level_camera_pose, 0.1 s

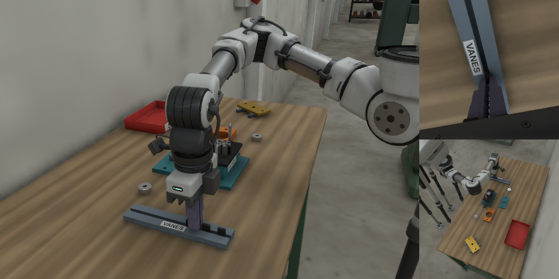R -34 407 497, 0 100 0, 40 0 92, 4. Base. Camera 1316, -1 43 90, 100 2 0
R491602374500600500540500592004 B500500500

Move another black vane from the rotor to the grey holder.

R491602374500600500540500592015
